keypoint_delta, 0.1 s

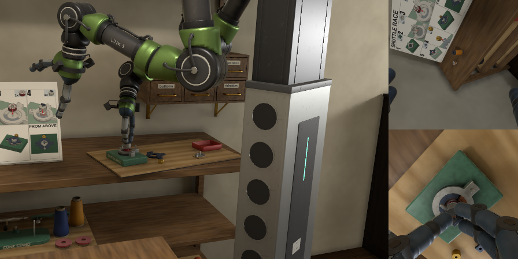R -222 422 1589, 0 100 0, 6 0 100, 4, tips 0 -10 146, 12 10 147, -12 13 148. L -388 202 1237, -61 64 46, 51 77 -39, 126, tips 0 75 145, 12 -74 147, -12 -74 147. Base. Camera 512, 1 23 97, 100 -5 0

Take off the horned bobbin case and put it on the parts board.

R509492500500500505499500496t500511495i500493497m500489496 L500500500i500500500m500500500 B500500500
